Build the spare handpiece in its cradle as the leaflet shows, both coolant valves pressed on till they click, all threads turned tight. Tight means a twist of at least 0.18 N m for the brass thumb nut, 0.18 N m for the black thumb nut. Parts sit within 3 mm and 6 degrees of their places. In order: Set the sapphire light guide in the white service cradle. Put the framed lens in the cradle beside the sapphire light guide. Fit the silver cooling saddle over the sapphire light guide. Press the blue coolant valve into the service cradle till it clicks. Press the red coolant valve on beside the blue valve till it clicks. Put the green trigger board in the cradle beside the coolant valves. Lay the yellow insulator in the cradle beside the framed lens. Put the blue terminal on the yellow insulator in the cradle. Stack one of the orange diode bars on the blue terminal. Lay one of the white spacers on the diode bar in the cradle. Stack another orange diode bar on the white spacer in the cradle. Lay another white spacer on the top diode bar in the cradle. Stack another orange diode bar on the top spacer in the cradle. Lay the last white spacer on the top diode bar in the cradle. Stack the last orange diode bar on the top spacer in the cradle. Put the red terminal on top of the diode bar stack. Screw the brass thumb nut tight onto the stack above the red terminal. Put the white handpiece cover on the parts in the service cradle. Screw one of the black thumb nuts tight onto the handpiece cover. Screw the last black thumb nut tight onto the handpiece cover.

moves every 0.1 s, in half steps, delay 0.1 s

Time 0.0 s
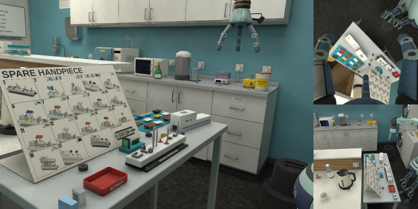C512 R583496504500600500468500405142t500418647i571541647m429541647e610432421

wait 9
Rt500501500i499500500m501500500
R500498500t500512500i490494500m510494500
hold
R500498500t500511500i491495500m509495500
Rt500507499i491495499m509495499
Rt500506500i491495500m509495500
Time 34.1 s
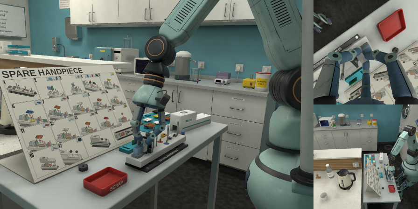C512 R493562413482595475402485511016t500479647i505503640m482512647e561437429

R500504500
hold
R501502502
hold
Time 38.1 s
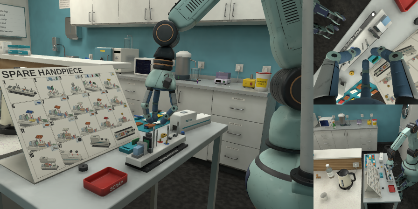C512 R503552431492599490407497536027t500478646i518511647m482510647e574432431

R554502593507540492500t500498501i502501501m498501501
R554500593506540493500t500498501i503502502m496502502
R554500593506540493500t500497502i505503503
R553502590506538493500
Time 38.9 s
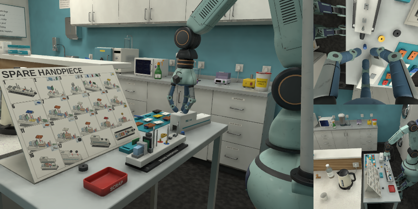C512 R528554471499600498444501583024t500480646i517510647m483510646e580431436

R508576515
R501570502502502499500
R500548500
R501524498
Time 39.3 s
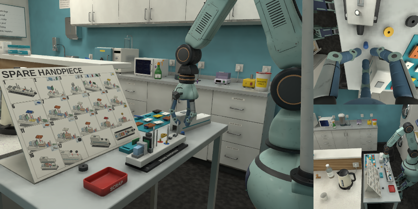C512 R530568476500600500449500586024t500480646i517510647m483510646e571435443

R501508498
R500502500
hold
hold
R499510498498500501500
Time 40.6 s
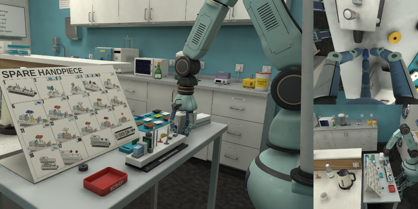C512 R530577475500600499450500586024t500480646i517510647m483510646e565439448

Rt500505500i495497500m504498500
Rt500504500i495497500m504498500
Rt500504500i495497500m504498500
Rt500505500i495497500m504497500
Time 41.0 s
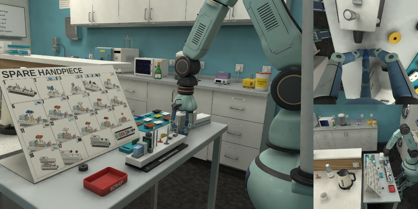C512 R530577475500600499450500586013t500486647i512507647m487508647e565439448

Rt500505497i492495495m507496496
Rt500517490i478487484m521488485
Rt500526481i467481470m533481471
Rt500529480i465480467m535480468
hold
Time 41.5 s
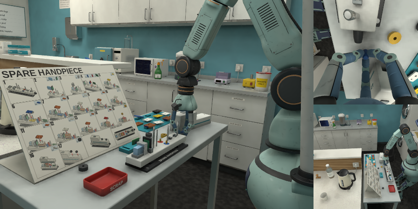C512 R530577475500600499450500586008t500488646i510506646m489506646e565439448

Rt500527481m534480469
Ri466481468
Rt500527482
hold
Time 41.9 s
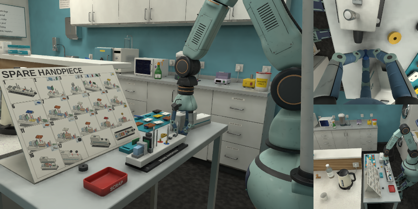C512 R530577475500600499450500586008t500489645i510506646m489507646e565439448

R500498500
R500490500
R500476500
R500452500
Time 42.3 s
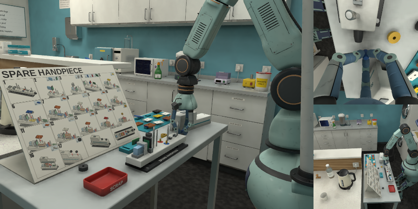C512 R530576475500600499450500586008t500489645i510506646m489507646e565439448

R500432500
R500418500
R501416498
R496432491500494500500
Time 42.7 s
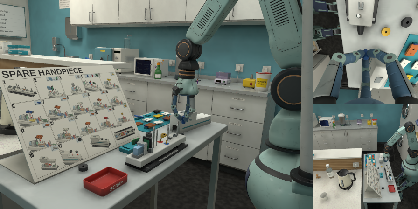C512 R530560475499600500449500586008t500489645i510506646m489507646e574433440

R491454481500484500500
R482478461500468500500
R475492445500456500500
R469498428500446500500
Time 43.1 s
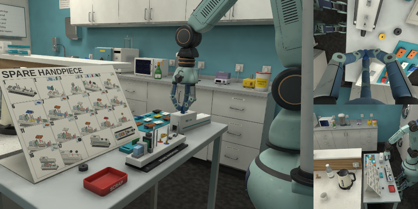C512 R527551469499600500435500576008t500489645i510506646m489507646e582431434

R465500421501440502500
R463502418501436502500
R464500417499436502500
R465500421499440502500
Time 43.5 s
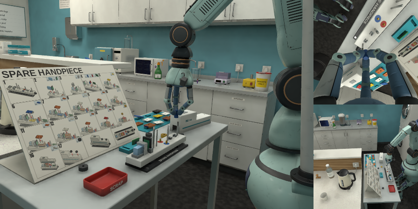C512 R520551452498600501408498540008t500489645i510506646m489507646e582430432

R469502428499446502500
R475510443499456502500
R482522461499470502500
R491542481499484502500
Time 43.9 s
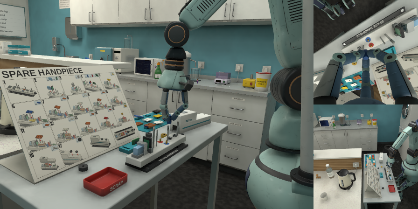C512 R513553438497600501400497504008t500489645i510506646m489507646e579431430

R496556493
R498548499
R500530500
R502514501
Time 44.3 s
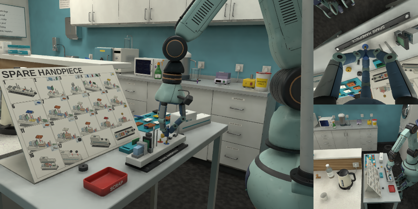C512 R512563437497600500400497499008t500489645i510506646m489507646e571433431

hold
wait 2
R500502500
R500506500498500499500
R498508499
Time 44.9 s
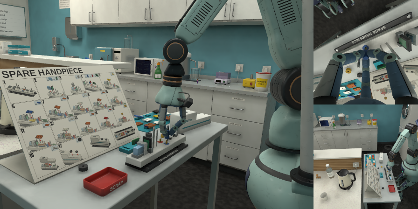C512 R513564437496600500400496499008t500489645i510506646m489507646e569434431

R498508499
R501508498
R501506498
R500506500500498500500t500526482i465482468m534479468
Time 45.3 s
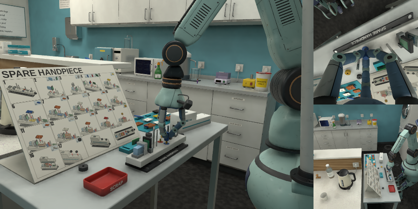C512 R513566437497600499400497500008t500489645i510506646m489507646e568434432

R500508500
R500512500
R500514500
R500516500
